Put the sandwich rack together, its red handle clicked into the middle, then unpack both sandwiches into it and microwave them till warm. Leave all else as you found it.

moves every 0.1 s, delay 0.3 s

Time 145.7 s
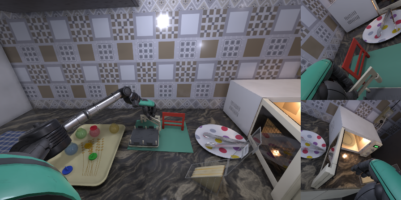C525 R599534282500600500556500583096t515488623i521606624m504606625r487607622l472604602e595493177 L497603401515599507410516460000t516460624i516445626m504448624r488452620l472451610e423566320 E534523

L507499488500518500500
L507499488500518501500i503520492m501508496r500502499
L506500487500518501500
L507500487499518500500
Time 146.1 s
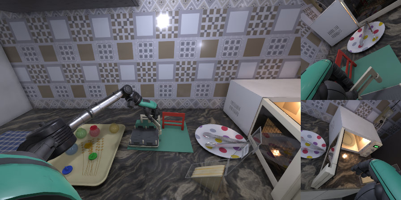C525 R599534282500600500556500583096t515488623i521606624m504606625r487607622l472604602e595493177 L500603395516599503402516486000t515460624i516445626m503448624r488452621l472451610e426567322 E534523

L506500488499517500500t497472487i494518491
L505499490500514500500
L503499494500508500500
L501499498500503500500
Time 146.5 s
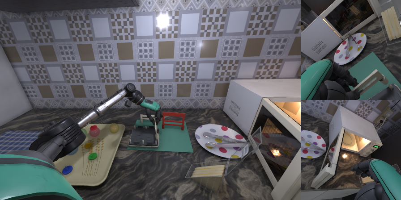C525 R599534282500600500556500583096t515488623i521606624m504606625r487607622l472604602e595493177 L503603390516599499402516512000t518462625i526448626m503449624r487450622l472451610e433567324 E534523

hold
Lt499468486i492514493m501506497r501506497
L500500501500499501500
L501500502502496505500
